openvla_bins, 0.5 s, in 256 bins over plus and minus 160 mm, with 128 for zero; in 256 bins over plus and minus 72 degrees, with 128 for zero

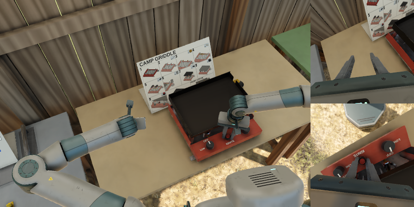R 351 157 1292, 5 57 82, -97 -17 18, 27. L -103 85 1228, 1 0 100, 100 -7 -1, 59. Base. Camera 1239, -5 -57 -82

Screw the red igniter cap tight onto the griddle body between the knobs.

128 128 128 133 188 214 45 128 128 128 128 128 128 118 128 128 128
